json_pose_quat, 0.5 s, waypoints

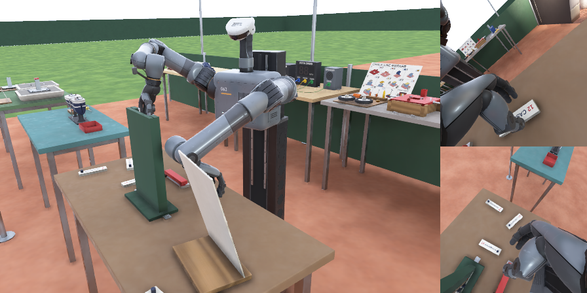R 477 -204 261, 38 42 -83, -22 -83 -52, 43, tips 16 17 124, 26 77 124, 6 77 124, -13 40 66. L 545 192 52, -1 -1 -100, 95 -30 -1, 44, tips 16 -16 124, 26 -77 125, 6 -77 125, -13 -40 67. Base. Camera 1345 895 612, -73 -60 -34, -63 78 -3
{"right": {"position": [0.477, -0.204, 0.261], "rotation": [0.248, -0.942, 0.160, -0.159], "gripper": 0.043, "thumb": [0.016, 0.017, 0.124], "index": [0.026, 0.077, 0.124], "middle": [0.006, 0.077, 0.124], "ring": [-0.013, 0.040, 0.066]}, "left": {"position": [0.545, 0.192, 0.052], "rotation": [0.001, -0.807, -0.591, 0.007], "gripper": 0.044, "thumb": [0.016, -0.016, 0.124], "index": [0.026, -0.077, 0.125], "middle": [0.006, -0.077, 0.125], "ring": [-0.013, -0.040, 0.067]}, "base": [0.000, 0.000, 0.000]}

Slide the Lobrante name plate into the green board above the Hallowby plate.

{"right": {"position": [0.466, -0.296, 0.219], "rotation": [0.096, -0.990, -0.072, -0.075]}, "left": {"thumb": [0.017, -0.017, 0.124], "index": [0.026, -0.077, 0.124]}}
